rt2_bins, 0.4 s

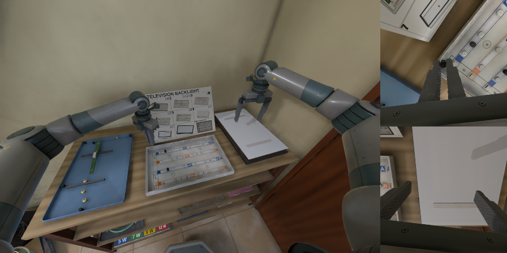R 660 -415 173, 0 0 -100, 0 -100 0, 128. L 644 139 77, 1 1 -100, -61 -80 -1, 12. Base. Camera 140 -13 610, 75 -10 -66, -14 -99 0

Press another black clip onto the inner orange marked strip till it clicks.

0 128 128 128 128 128 128 0 90 65 127 127 129 78 254 128 128 128
